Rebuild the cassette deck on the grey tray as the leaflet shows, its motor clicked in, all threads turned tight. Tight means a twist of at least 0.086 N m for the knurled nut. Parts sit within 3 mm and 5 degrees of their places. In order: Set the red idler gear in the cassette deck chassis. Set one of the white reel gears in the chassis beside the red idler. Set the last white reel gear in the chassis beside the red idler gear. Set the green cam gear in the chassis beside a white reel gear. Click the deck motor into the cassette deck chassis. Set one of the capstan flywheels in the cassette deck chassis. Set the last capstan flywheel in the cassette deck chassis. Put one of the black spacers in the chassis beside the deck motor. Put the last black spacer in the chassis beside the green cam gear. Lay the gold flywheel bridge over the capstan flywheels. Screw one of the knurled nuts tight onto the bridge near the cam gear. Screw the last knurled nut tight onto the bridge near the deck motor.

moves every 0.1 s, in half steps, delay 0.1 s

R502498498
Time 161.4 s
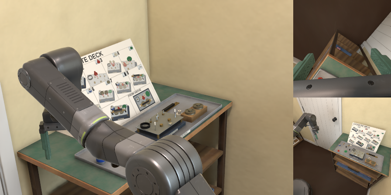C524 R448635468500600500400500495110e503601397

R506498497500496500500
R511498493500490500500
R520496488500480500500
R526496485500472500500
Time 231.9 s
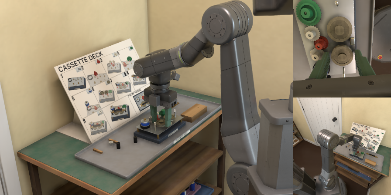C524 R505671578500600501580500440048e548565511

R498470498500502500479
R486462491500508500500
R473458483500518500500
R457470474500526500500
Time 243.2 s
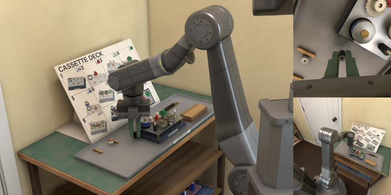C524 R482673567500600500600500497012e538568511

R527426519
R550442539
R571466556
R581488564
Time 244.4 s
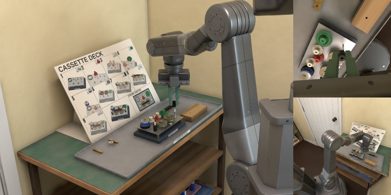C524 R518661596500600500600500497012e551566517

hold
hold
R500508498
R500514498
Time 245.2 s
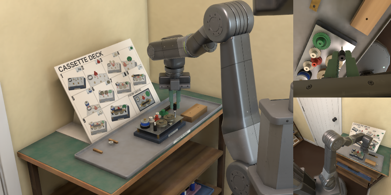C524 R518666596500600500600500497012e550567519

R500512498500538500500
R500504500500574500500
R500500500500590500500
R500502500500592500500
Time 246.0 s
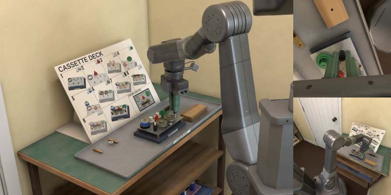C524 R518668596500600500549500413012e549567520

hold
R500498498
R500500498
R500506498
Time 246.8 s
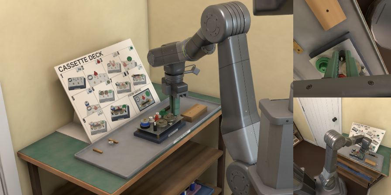C524 R518672596500600500547500412012e548568521

R500506498500500500510
R500502498500500500507
hold
hold
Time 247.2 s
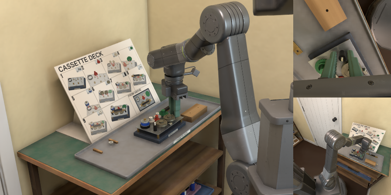C524 R518672596500600500547500412022e548568522

R502496498
R502486498
R502474500
R502462500
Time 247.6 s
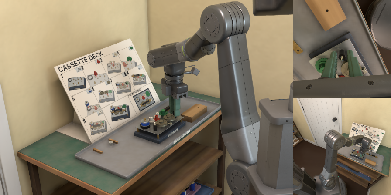C524 R518670596500600500547500412019e548568521

R500458502502500500507
R497460520502492500500
R496470544500484500500
R492494568498476500500
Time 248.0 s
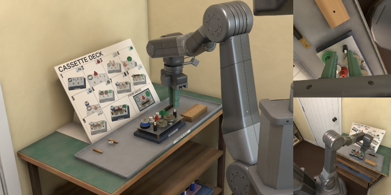C524 R517662601500600500553500415026e549568521

R490514584500470500500
R489526590500466500500
R491528588502468500500
R492528582502470500500
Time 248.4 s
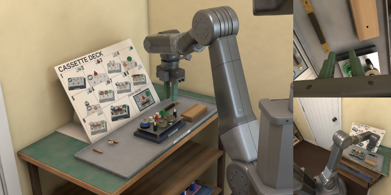C524 R515666620500600500571500430026e542575537

R492524574502472500500
R495518556502478500500
R496512536502486500500
R499504516
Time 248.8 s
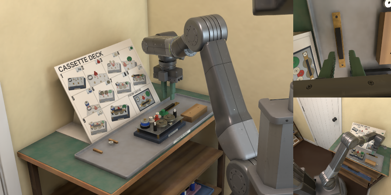C524 R513671633500600500582500442026e538582548

hold
hold
hold
R500512498
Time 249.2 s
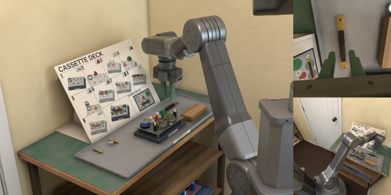C524 R513671633500600501582500443026e538583549

R502528498498500502500
R502540498
R502542498
R502536496500502500500
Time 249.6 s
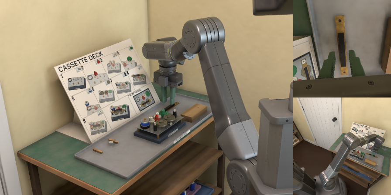C524 R514679633500600500582500443026e537585551

R502524498
R500510498
hold
R502498498
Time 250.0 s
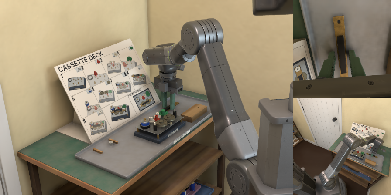C524 R513683633500600499581500442026e537586552

R502498498500500500481
hold
hold
hold
hold
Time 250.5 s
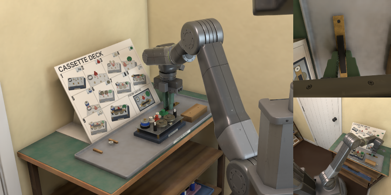C524 R513683633500600499581500442011e537586552

hold
R502494500
R502478500
R502458498
R500438498
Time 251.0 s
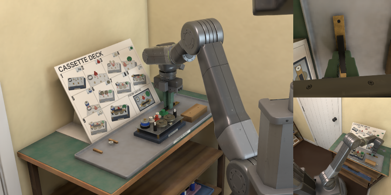C524 R514680633500600499581500442011e538584551

R500426496
R499426480
R498434460
R496460432
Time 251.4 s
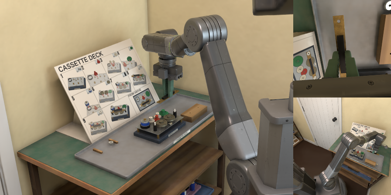C524 R513665630500600500581500442011e540579544

R493486409
R491498401500502500500
R491500401
R493502402
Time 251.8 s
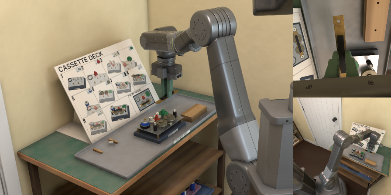C524 R511662612500600500581500441011e544571528

R493500402
R493500408500502500500
R494500416
R495500436
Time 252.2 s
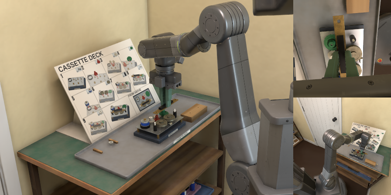C524 R509662591500600500580500441011e549566514

R498498458
R499498480
hold
hold
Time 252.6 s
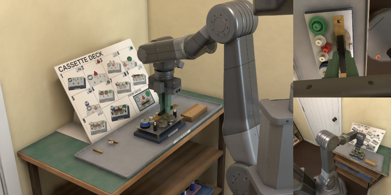C524 R509662583500600500580500440011e551565511

hold
R500506500
R500512498500502502500
R500512498
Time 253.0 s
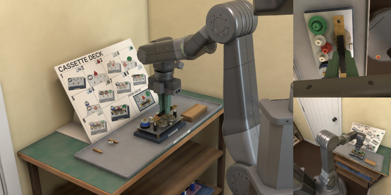C524 R508664583499600500580500440011e550565511

R502508500
R502508500
R502508498
R502510498
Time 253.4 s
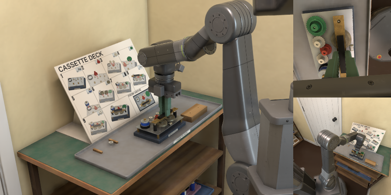C524 R508666583499600500580501440011e550565512

R502514498
hold
R500502500
hold
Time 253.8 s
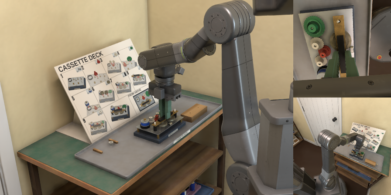C524 R508668583499600500580500440011e549566513

hold
R502498500500500500510
R502498500500500500507
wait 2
R500500498
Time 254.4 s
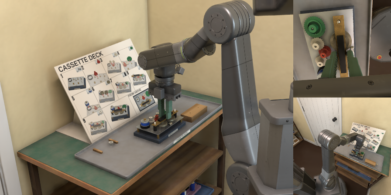C524 R509668583499600500580500440021e549566513

hold
R502496498
R502484500
R504472504500500500513
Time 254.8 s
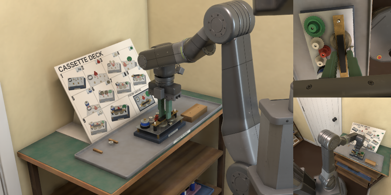C524 R508667583499600500580500440018e550565512

R517468519
R534470540
R549484563
R556498575
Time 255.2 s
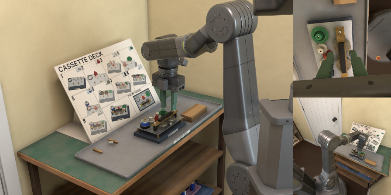C524 R515661592499600499580500440031e551566515

R560508579
R562512579
R562518577
R562520577
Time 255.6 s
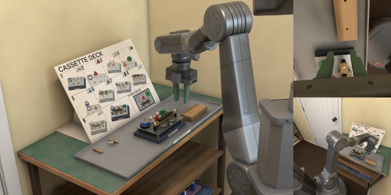C524 R528664609499600499580500440031e550569527

R560522577502500498500
R558522577
R556520571
R553518565
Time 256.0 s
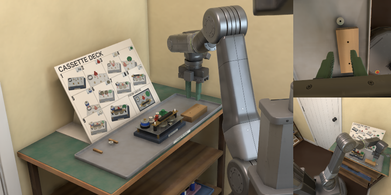C524 R541669626500600499580500440031e551575541

R539512550
R526508533
R513502515
hold
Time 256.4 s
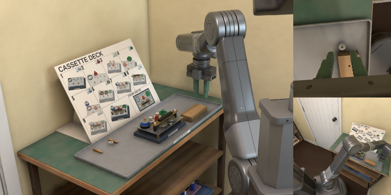C524 R547671634500600500580500440031e553579548

hold
hold
R500500498
R498500498
R498500498
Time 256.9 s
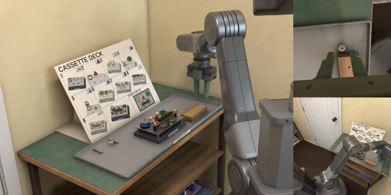C524 R547671634500600500580500440031e553579548

hold
hold
R500512498
R500528496
R500542496
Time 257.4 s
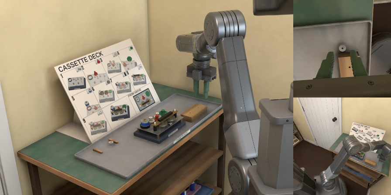C524 R547673634500600500580500440031e552579549

R500546496
R500538498
R500524498
R500510498
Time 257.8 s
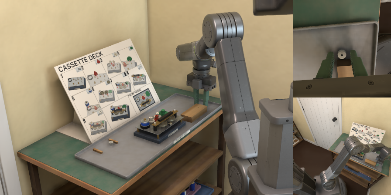C524 R547682634500600500580500440031e552581551

hold
hold
R502498498500500500477
hold
hold
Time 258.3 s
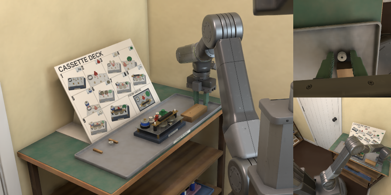C524 R547683633500600500580500440021e552581552

hold
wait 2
R500496498
R500480498
R498458498
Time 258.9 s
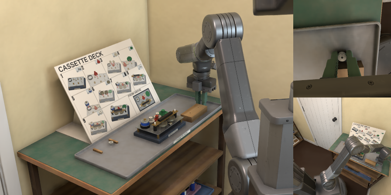C524 R547682633500600500580500440015e552581551

R496438496
R493428488500494500500
R476432465500484500500
R457446442500474500500
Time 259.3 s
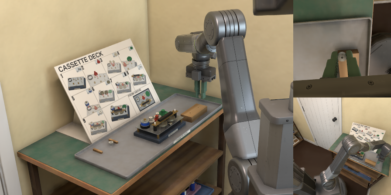C524 R544668630500600500583500444015e552576544

R446466427500468500500
R444482425500466500500
R448492429498466500500
R451496433498466500500
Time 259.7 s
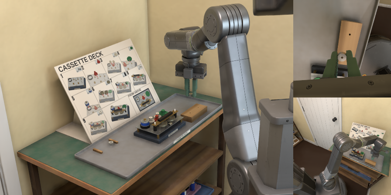C524 R532663615501600500594500466015e551570530

R453498437500464500500
R455498440500464500500
R461500444500466500500
R465500450500470502500
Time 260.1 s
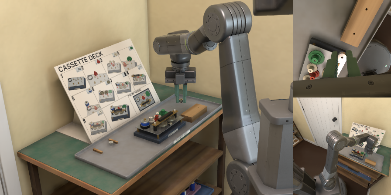C524 R522663602501600500600499492015e550568522

R474500461500478502500
R483500473498486500500
R493500488498492500500
hold
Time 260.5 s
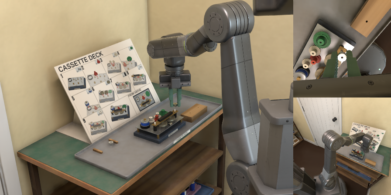C524 R518663596501600500600499505015e550567518

hold
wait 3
R502496500
hold
hold
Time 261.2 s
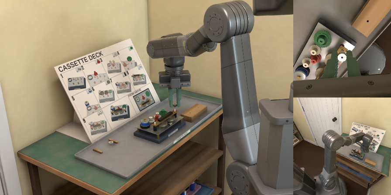C524 R518663596501600500600500505015e550567518

hold
R500506498
R500514498502500500500
R500514500
R502510500
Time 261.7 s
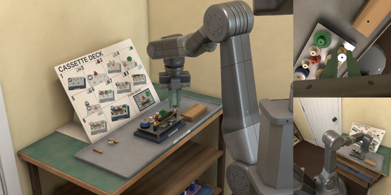C524 R518665596501600500600499505015e550567519

R502510500
R502510498500508500500
R502512498500544500500
R502510500500584500500
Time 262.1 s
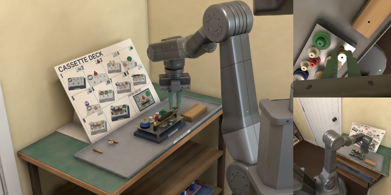C524 R518667596500600500600500498015e549567519

R502500500500602500500
R502500500500604500500
R502500500502604500500
R502500500502606500500
